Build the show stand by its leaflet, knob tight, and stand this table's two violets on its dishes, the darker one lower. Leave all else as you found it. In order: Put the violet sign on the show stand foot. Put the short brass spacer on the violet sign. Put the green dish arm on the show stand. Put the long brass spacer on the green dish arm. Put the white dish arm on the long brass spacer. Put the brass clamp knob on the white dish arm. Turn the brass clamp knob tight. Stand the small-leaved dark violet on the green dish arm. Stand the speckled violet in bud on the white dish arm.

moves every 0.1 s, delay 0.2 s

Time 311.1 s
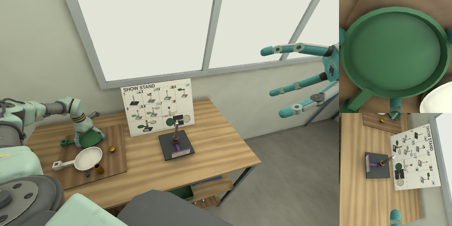C542 R564543321421554527520480596142t500418647i571541647m429541647e628561259 L384662376501600500600499494129t500573647i561465646m437463647e384566315 E525542

L500487499t500469501i459523497m541524498
L502474499
L508457497500494501500
L517446495500484501500
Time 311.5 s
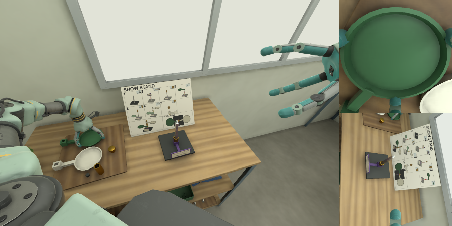C542 R564543321421554527520480596142t500418647i571541647m429541647e628561259 L384659376501600500600499494124t500571647i559466647m439465647e383565314 E525542

L530448494500471500500
L541457492500460500500
L547467492500454500500
L549471491499451500500
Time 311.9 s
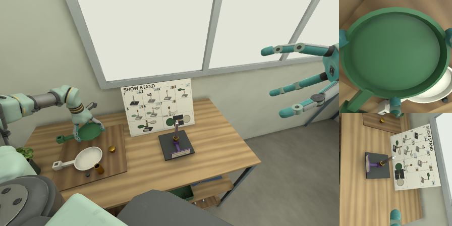C542 R564543321421554528520480596142t500418647i571541647m429541647e628561259 L395641375500600500596499529124t500571648i559466647m439464647e378559310 E525542

L550473492499450500500
L550473491499450500500
L550473491500450500500
L550473490500450500500e511496516
